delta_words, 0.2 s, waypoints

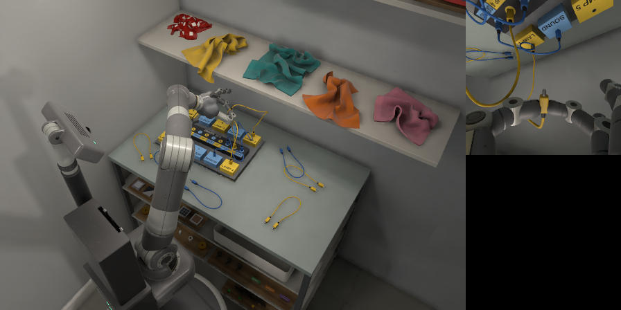R -1 1162 1304, 74 56 37, -36 -13 92, 6, tips 0 -15 155, 30 94 176, 0 14 160, -30 94 176. Base. Camera 1381, 0 74 67, 100 0 0

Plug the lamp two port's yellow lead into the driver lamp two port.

R left 30 down 28 away 11 tipnear 2 cw 7 close 6t500511495i500501500m500478486r500500500
